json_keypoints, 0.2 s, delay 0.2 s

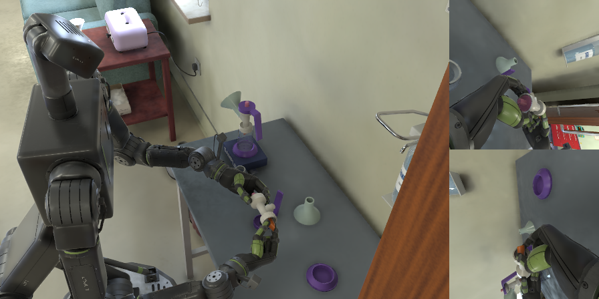R 493 -166 123, 39 83 40, 74 -3 -67, 1, tips 19 38 122, 16 63 125, 7 45 62, -10 43 56, -22 42 51. L 481 -73 122, 16 -99 7, -91 -12 40, 37, tips 16 -21 124, 24 -74 125, 6 -73 125, -10 -42 56, -22 -42 51. Base. Camera 242 -894 1095, 13 73 -68, 98 -17 0
{"right": {"points": [445.2, -265.5, 74.8, 484.7, -166.0, 129.9, 500.4, -166.6, 115.8], "thumb": [19.4, 37.7, 122.2], "index": [15.9, 62.5, 125.3], "middle": [6.8, 45.0, 62.4], "ring": [-9.9, 43.3, 55.8], "little": [-22.0, 42.2, 51.0]}, "left": {"points": [462.6, 45.1, 113.7, 455.3, -76.5, 133.2, 507.5, -69.8, 110.4], "thumb": [15.9, -20.9, 124.3], "index": [24.1, -73.7, 125.1], "middle": [6.5, -72.8, 124.8], "ring": [-10.5, -42.5, 56.0], "little": [-21.9, -41.7, 50.9]}, "base": [0.0, 0.0, 0.000]}

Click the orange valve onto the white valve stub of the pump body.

{"right": {"points": [443.9, -251.5, 73.2, 482.2, -151.3, 127.9, 497.0, -151.6, 114.5], "thumb": [21.1, 74.9, 100.5], "index": [24.8, 17.6, 97.6], "middle": [6.7, 44.6, 63.0], "ring": [-10.4, 42.8, 55.7], "little": [-21.5, 41.7, 51.0]}, "left": {"points": [461.9, 35.4, 114.5, 459.8, -85.2, 131.7, 498.4, -80.8, 114.8], "thumb": [17.8, -51.0, 115.3], "index": [22.1, -57.7, 122.1], "middle": [6.3, -58.9, 121.2], "ring": [-10.7, -42.8, 55.6], "little": [-21.5, -41.7, 50.9]}, "base": [-0.1, -0.1, 0.000]}
